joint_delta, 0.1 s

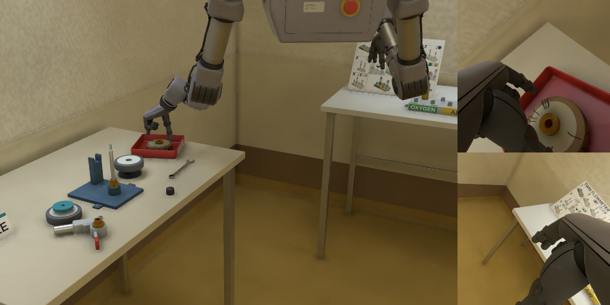R joints 15 17 115 15 -92 7, 522 -339 325, 0 0 -100, 100 0 0, 96, tips 15 -12 123, 26 105 124, 5 106 125, -16 106 122, -40 102 103. L joints 14 13 59 -24 -55 70, 506 479 66, 1 1 -100, -50 -87 -2, 65, tips 15 9 124, 25 -99 126, 5 -43 74, -11 -40 66, -27 -38 59. Torso joints 653. Base. Camera -1372 304 737, 93 -5 -37, -5 -100 0

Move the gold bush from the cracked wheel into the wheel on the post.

L502499491497506503487t499489500i499509498m500500500r500500500l500500500 B500500500
